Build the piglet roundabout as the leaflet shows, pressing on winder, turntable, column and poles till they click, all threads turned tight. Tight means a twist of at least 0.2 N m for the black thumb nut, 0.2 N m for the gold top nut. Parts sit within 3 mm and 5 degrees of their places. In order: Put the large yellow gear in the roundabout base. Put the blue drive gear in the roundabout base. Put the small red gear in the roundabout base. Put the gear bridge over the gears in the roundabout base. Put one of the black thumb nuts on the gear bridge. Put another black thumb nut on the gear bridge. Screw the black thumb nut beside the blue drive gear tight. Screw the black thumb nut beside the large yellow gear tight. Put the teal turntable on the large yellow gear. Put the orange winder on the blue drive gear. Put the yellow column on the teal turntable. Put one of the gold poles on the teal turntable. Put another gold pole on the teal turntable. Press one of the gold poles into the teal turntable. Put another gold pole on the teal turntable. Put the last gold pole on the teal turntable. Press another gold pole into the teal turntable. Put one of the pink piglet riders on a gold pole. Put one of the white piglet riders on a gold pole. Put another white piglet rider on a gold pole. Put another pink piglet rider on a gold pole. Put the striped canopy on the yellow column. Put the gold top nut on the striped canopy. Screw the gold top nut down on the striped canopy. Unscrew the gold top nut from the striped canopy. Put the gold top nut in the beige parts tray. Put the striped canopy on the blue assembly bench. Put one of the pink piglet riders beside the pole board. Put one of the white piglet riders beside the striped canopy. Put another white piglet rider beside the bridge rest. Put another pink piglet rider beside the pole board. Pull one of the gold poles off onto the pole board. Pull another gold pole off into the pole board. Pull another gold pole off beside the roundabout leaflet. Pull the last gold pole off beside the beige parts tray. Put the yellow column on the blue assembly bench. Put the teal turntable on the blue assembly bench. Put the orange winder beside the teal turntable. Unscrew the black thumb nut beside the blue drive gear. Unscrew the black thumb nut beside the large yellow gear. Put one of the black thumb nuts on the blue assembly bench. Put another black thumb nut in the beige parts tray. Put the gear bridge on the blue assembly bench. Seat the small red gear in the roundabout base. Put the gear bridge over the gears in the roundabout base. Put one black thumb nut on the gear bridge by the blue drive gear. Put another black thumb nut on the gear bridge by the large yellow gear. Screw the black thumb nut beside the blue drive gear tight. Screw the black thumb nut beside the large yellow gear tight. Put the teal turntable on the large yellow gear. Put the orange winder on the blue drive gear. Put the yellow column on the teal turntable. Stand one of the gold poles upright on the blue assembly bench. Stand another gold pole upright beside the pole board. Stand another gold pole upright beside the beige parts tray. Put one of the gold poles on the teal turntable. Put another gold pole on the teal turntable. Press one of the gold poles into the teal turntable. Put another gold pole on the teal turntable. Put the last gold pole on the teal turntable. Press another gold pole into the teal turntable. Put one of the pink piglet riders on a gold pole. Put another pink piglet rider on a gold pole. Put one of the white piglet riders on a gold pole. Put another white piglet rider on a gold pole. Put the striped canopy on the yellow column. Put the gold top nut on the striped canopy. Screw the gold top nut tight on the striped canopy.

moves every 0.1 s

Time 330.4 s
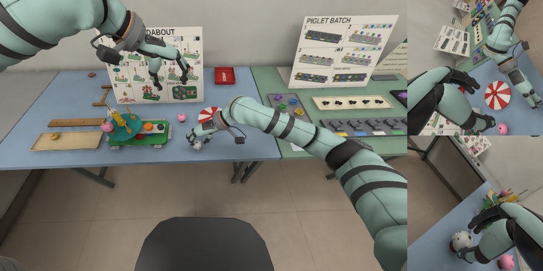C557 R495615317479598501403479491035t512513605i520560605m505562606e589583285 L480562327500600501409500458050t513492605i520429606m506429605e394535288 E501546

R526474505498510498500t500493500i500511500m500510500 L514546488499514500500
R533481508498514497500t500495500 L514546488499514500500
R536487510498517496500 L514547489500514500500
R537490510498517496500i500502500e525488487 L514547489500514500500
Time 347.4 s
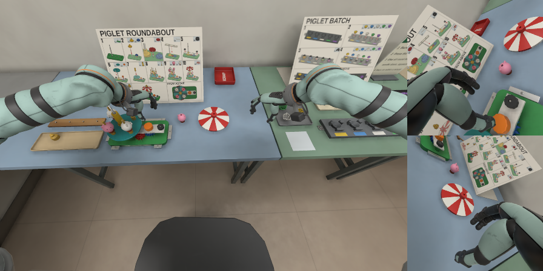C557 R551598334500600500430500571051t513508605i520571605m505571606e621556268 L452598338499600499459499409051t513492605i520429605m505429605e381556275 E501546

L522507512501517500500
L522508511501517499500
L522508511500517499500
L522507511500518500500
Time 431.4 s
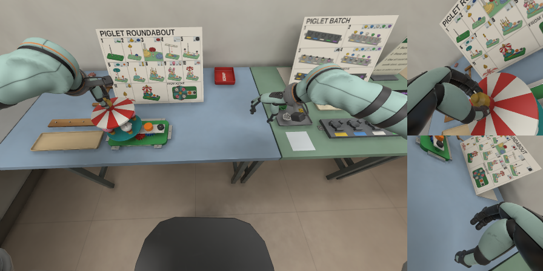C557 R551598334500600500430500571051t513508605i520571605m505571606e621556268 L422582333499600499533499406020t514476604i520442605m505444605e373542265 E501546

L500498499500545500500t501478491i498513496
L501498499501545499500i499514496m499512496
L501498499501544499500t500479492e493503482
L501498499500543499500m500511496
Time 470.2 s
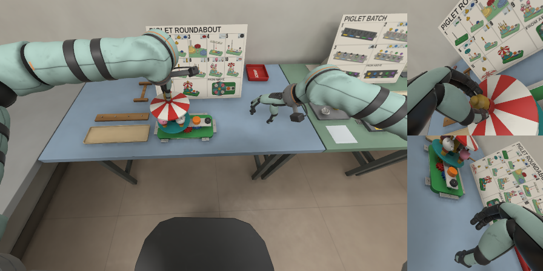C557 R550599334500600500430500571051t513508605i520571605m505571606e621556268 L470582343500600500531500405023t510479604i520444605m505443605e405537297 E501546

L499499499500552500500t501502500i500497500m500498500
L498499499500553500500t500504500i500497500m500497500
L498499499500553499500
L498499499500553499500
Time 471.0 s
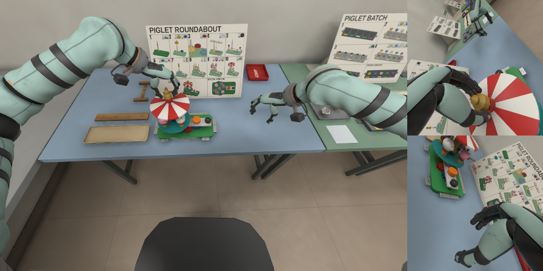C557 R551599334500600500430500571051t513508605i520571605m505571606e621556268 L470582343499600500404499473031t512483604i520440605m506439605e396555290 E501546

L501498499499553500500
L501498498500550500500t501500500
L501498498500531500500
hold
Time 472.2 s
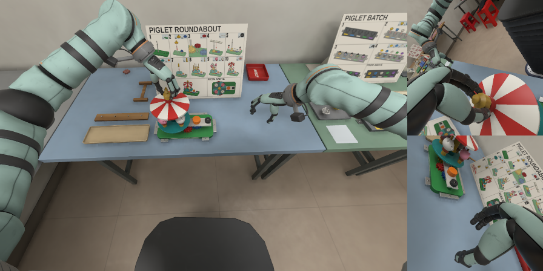C557 R550599334500600500430500571051t513508605i520571605m505571606e621556268 L470582343500600500407500538023t512480605i520443605m506444605e408554297 E501546

L499499499500456500500t501494499i500501500m500502499
L499499498500447500500t502489497i500503499m500504498
L499498498501446499500t502486496i499505498m499506497
L500497498501446499500e481490486
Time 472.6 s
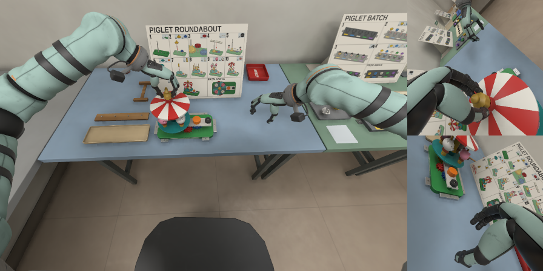C557 R551599334500600500430500571051t513508605i520571605m505571606e622556268 L470582343499600499406499466020t512477604i520444605m506445605e395553289 E501546

L501497498501446499500t502487497i499506499m499507498
L502497499501446499500m500507498
L502497499501445499500
L501497499501445500500
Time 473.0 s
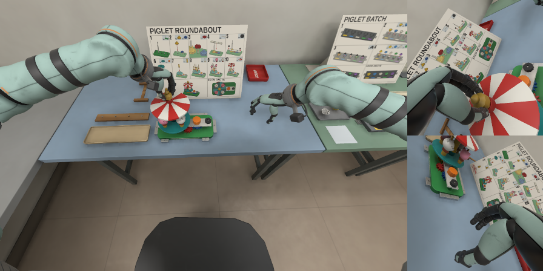C557 R551599334500600500430500571051t513508605i520571605m505571606e621556268 L470583343500600499462499408019t511477604i520445605m505446605e394546289 E501546

L501497499501446500500
L502498499501445500500
L502497499501449501500t504486496
L501497500501469501500
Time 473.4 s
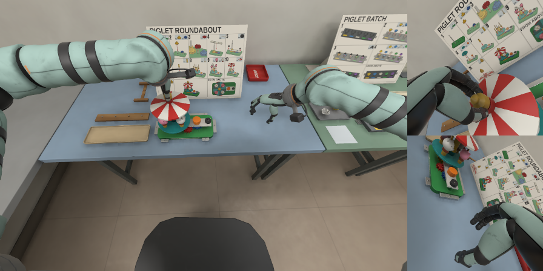C557 R551599334500600500430500571051t513508605i520571605m505571606e621556268 L470583343501600500540499408019t510477604i520445605m505446605e407535297 E501546

L501497500501489501500
hold
Lt506486496
Lt504490498i500504499m500505499
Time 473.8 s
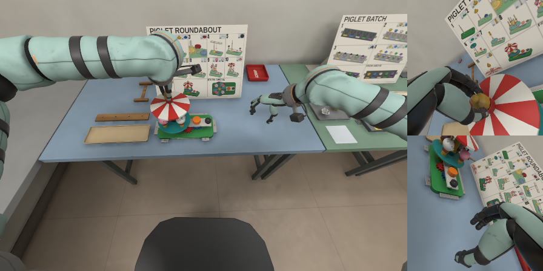C557 R551599334500600500430500571051t513508605i520571605m505571606e621556268 L470583343500600500549500413019t510477604i520445605m505446605e410533298 E501546

L501497500500503500500t501496499i500501499m500502499
L501497500500509500500t499500500i500499500m500499500
L501498500500526500500t500501500i500499500m500499500
L501498499500544500500t500501500i500498500m500498500
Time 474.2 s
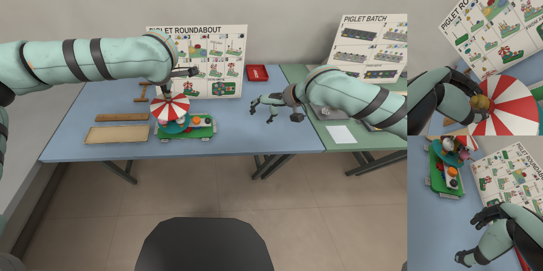C557 R550599334500600500430500571051t513508605i520571605m505571606e621556268 L470582343500600500531500405023t510479605i520444605m505444605e405537296 E501546

L499499498500551500500t500502500i500497500m500498500
L498499499500553500500t500504499i500496500m500496499
L498498499500554499500
L499498499500553499500t501502500m500497500
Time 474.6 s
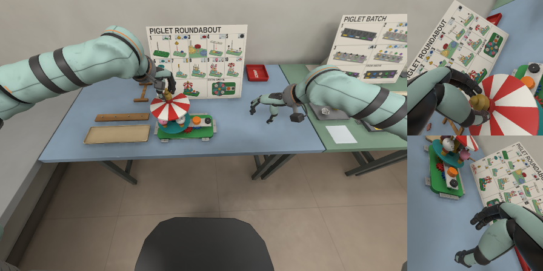C557 R551599334500600500430500571051t513508605i520571605m505571606e621556268 L470582343499600499453499412029t510482604i520440605m505440605e393547289 E501546

L500499500500553499500
L500499500500553499500t502500500e508520505
L500499499499553499500t502499500
L500499499499553499500
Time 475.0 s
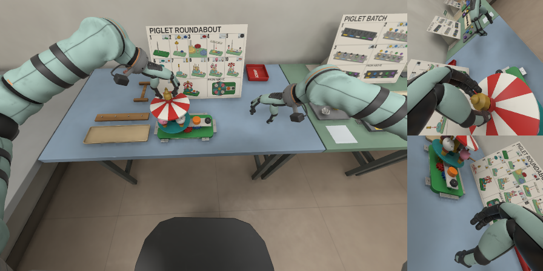C557 R551599334500600500430500571051t513508605i520571605m505571606e621556268 L470582343499600500404499473031t512483604i520439605m505439605e395554290 E501546

L500498499500553499500
L501498498500550500500
L501498498500531500500
L501498499500511500500
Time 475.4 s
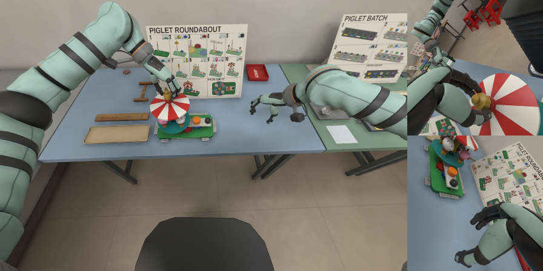C557 R550599334500600500430500571051t513508605i520571605m505571606e621556268 L470582343501600500408501538030t513482604i520439605m505439605e407554297 E501546

L500498498500502501500
hold
Lt500498500i500502500m500503500
L499498499t500496500i500504500m500505500
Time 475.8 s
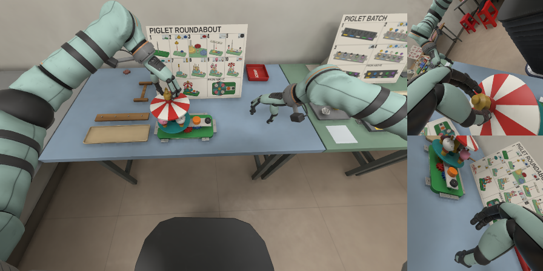C557 R551599334500600500430500571051t513508605i520571605m505571606e621556268 L470582343500600500408500540030t513482604i520440605m505440605e408554298 E501546

L499497498500500501500t500496500i500504500m500505500
L499498498t500496500i500504500m500504500
L499499498500496500500t500499500i500499500m500501500
L499499498500477500500t501495499i500501500m500502499
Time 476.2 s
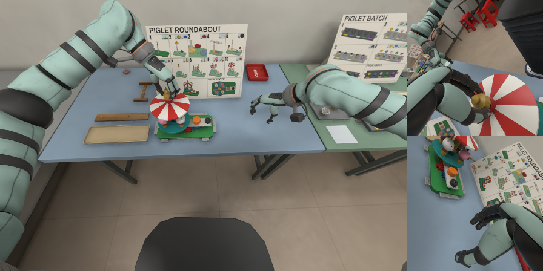C557 R550599334500600500430500571051t513508605i520571605m505571606e621556268 L470582343499600500407499537023t512479604i520444605m505444605e407554297 E501546

L500499498500456500500t501491498i500503499m500503498
L499498499500447500500t501490498m500504498
L499498499500446499500t502490497i499504499m500504498
L500498498501446499500t502490497i499505499m500505498e481489487
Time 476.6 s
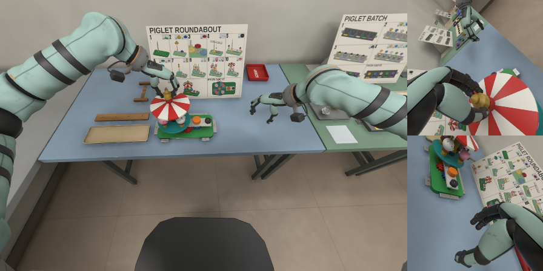C557 R551599334500600500430500571051t513508605i520571605m505571606e621556268 L470582343499600499406498465020t512477604i520444605m505444605e395552289 E501546

L500498498501446500500
L501498499501446499500t502491498
L501497499501446499500
L500497499500445500500
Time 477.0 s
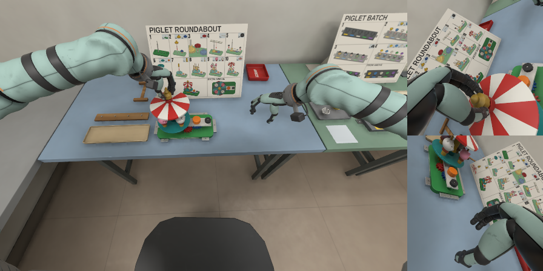C557 R551599334500600500430500571051t513508605i520571605m505571606e621556268 L470582343500600498461499408020t512477604i520444605m505445604e393544289 E501546

L501498499500445500500t502489497i499506498m500507498
L501497499501445500500
L501497499501449501500
L500497499501469501500
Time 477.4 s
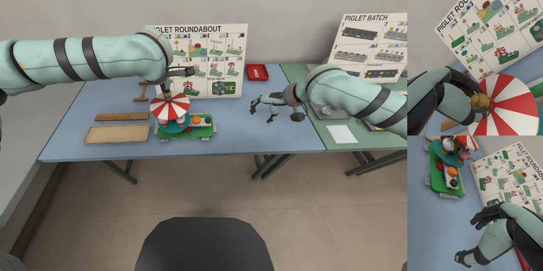C557 R551599334500600500430500571051t513508605i520571605m505571606e621556268 L470582343502600499540498408019t512477604i520445605m505445605e407533297 E501546

L500497499501489501500
hold
Lt504488497i499506499m500506498
Lt503490498i499505499m500505499
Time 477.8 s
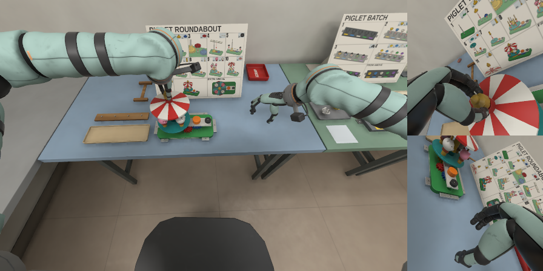C557 R551599334500600500430500571051t513508605i520571605m505571606e621556268 L470582343501600499549499413020t512477604i520445605m505445605e410531298 E501546

Lt503492498i499504499m500504499
L500497499500502500500t501496499i499502499m500502499
L500498499500504500500t500499500i500500499m500500499
L500498499500516500500t500501500i500499500m500499500
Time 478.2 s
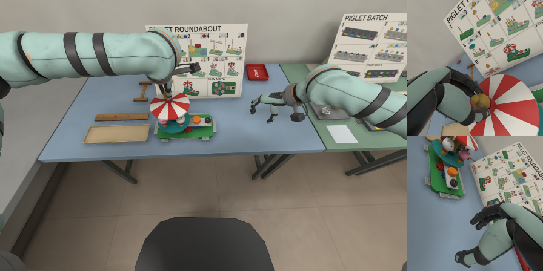C557 R551599334500600500430500571051t513508605i520571605m505571606e621556268 L470582343501600499546499411021t512478604i520444605m505445605e409532297 E501546

L500498499500536500500t500501500i500498500m500498500
L500499498500549500500t500502500m500498500
L498499498500553500500t500502500i500498500m500498500
L498499499500553499500
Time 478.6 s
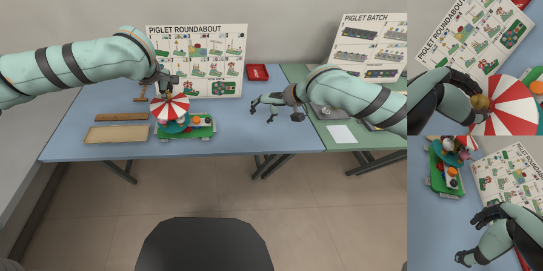C557 R551599334500600500430500571051t513508605i520571605m505571606e621556268 L470581342499600498482498402026t512480604i520442605m505442605e396542291 E501546

L499499499500553499500
L500499499500553499500t500501500i500498500m500498500
L500499500500553499500e503521501
L500499500499553499500
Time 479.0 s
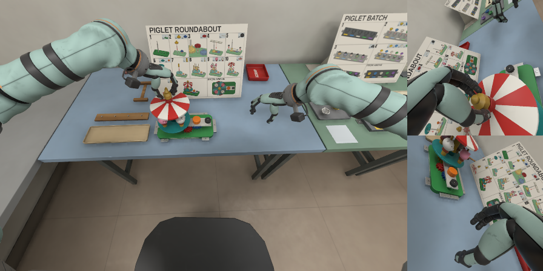C557 R551599334500600500430500571051t513508605i520571605m505571606e621556268 L470582343499600499416498445028t512481604i520440605m505440605e392550288 E501546

L500499499499553499500t501501500
L500499499500554499500
L501498498500554500500
L501498498500541500500
